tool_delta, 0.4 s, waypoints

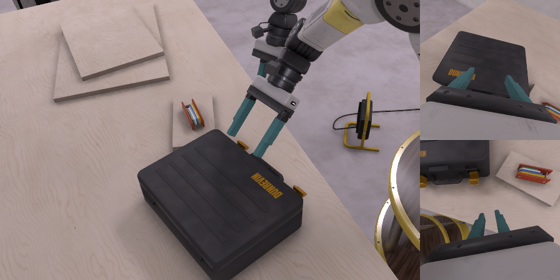R 75 733 975, -29 91 -30, -73 0 68, 28. L 12 680 731, -57 70 -42, -59 0 81, 84. Camera 843, -7 67 74, 99 10 0

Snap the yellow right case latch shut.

R553457556492509516484 L555518571500483501496
